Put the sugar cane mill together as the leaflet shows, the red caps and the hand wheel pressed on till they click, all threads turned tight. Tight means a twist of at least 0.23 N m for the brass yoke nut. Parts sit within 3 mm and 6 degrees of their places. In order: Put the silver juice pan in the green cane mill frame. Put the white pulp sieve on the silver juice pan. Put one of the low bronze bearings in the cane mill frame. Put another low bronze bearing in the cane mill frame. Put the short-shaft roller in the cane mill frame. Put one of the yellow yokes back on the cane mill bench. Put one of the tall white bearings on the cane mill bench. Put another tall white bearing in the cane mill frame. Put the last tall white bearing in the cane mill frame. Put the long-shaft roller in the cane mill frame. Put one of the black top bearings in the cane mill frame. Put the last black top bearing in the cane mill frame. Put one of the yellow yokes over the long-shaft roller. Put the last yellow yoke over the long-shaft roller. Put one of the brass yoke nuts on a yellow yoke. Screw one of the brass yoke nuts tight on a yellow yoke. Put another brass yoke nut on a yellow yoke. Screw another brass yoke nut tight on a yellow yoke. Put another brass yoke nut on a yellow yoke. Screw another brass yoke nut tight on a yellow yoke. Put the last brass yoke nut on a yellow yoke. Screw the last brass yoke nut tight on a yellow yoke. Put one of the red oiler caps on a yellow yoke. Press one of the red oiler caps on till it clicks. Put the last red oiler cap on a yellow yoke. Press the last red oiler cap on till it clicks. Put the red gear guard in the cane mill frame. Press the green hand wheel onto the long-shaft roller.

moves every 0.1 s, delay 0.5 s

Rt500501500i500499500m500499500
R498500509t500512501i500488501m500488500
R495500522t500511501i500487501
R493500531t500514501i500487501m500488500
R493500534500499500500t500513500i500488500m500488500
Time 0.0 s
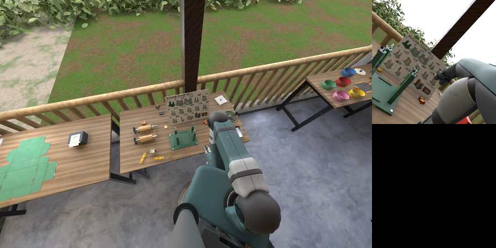C561 R536722310489588546488453588096t515488623i521606624m504606625e538626323 E526561

R501499526498502499500t500513500i500489500m500488500
R513498514495505499500t500512500i500490500m500488500
R521498518493507498500t500512500i500489500m500488500
R523499535492508498500t500510500i500488500m500488500
R525499546492508499500t500509500i500488500m500488500
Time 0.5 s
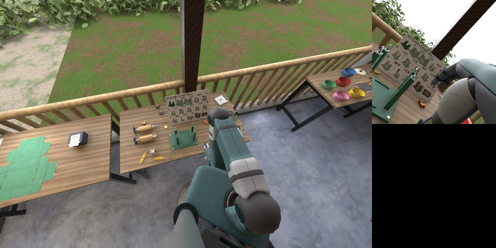C561 R534723318489588546488453588079t515500624i521592626m504595625e537620324 E526561

R529499547493509499500t500509500i500488500m500488500
R535499544493509499500t500510500i500494500m500495500
R540498539492510499500t500504500i500495500m500494500
R544498535492510500500t500504500
R547499532493510500500t500504499i500495499m500497499
